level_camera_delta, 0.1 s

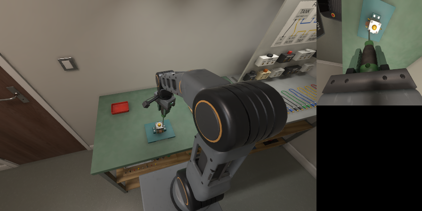R 30 480 417, 0 100 0, -67 0 74, 31. Base. Head -15 47. Camera 714, 0 73 68, 100 0 0

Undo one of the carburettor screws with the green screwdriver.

R500497499500536499492
